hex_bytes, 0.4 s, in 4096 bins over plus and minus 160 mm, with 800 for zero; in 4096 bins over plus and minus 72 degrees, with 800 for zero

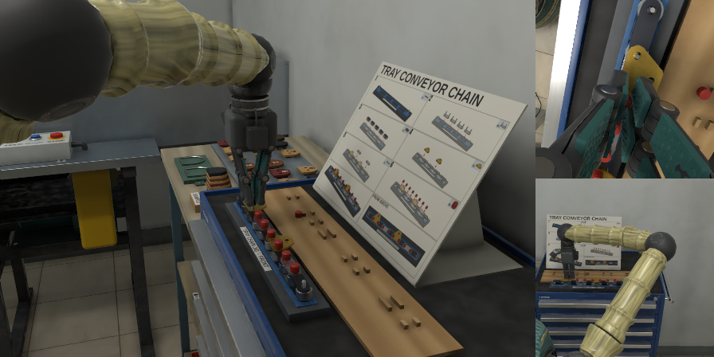R -31 365 906, 0 100 0, 96 0 29, 7. Camera 1400, 0 35 94, 100 1 0

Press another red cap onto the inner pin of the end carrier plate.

7F8803869800800800FFF
